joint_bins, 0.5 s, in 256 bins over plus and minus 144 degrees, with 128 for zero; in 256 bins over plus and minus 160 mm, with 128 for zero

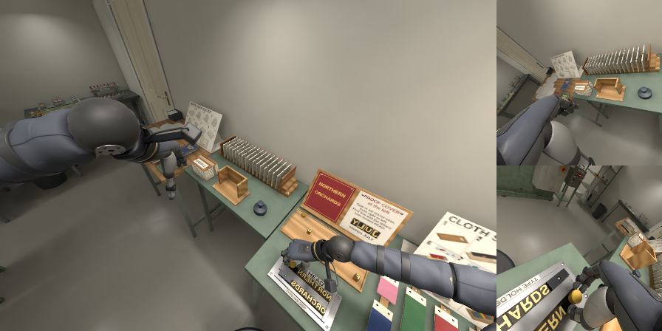R joints 23 64 -67 112 61 -30 -19, 360 -207 915, 0 -1 -100, 47 88 -1, 27, tips 15 26 124, 24 67 125, 7 68 126, -10 41 64, -21 39 59. L joints 98 48 -74 129 72 -97 77, 458 144 1320, 0 0 -100, -100 0 0, 96, tips 15 12 123, 21 -106 124, 4 -106 125, -13 -107 122, -28 -104 102. Torso joints 897. Base. Camera 135 -9 1618, 76 -7 -65, -10 -100 0

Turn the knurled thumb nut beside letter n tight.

139 121 123 117 156 106 77 71 128 128 128 128 128 128 128 128 128 128 127 129 128 128 128 128 128 128 128 128 128 128 255 128 128 128 128 128 128 128 128 128 128 128 128 128 128 128 128 128 128 128
